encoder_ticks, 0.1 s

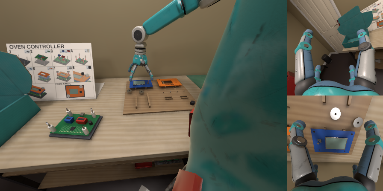R joints 59 77 -84 82 93 -58 17, 459 -507 92, 5 0 -100, 100 0 5, 126, tips 0 -85 115, 85 0 115, 0 85 115, -85 0 115. L joints -62 73 39 143 -62 -10 -123, 344 406 368, 95 -31 -7, -29 -94 17, 126, tips 0 73 123, 73 0 123, 0 -73 123, -73 0 123. Torso joints 481. Base. Head -55 36. Camera 126 -72 340, 46 -66 -59, -82 -57 0
2720,2923,1094,2981,3112,1385,2243,126,0,-85,115,85,0,115,0,85,115,-85,0,115,1347,2876,2486,3675,1344,1934,647,126,0,73,123,73,0,123,0,-73,123,-73,0,123,481,0,0,2048,1423,2459

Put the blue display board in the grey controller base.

2697,2881,1094,2882,3145,1381,2212,126,0,-85,115,85,0,115,0,85,115,-85,0,115,1352,2874,2478,3674,1340,1934,646,126,0,73,123,73,0,123,0,-73,123,-73,0,123,483,0,0,2048,1423,2459
